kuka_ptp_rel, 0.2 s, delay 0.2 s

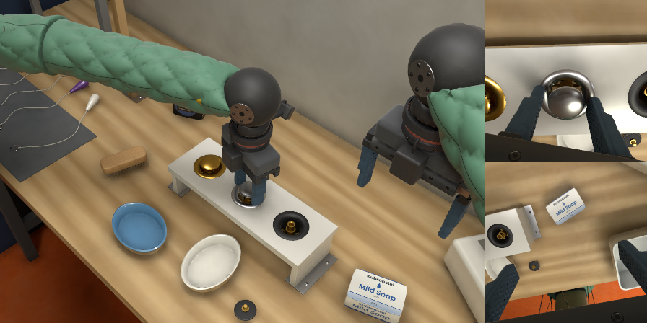R joints 102 38 -69 100 105 -115 67, 723 -150 285, 0 0 -100, 0 -100 0, 110. L joints 109 40 -98 109 -76 89 -127, 720 115 99, 0 0 -100, -25 -97 0, 47. Torso joints 475. Camera 268 -284 802, 51 47 -72, 69 -73 1

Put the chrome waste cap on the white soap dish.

L: PTP_REL {A1 -0.03, A2 0.02, A3 0.02, A4 0.04, A5 0.01, A6 -0.01, A7 -0.22}
L: GRIP(30.8)
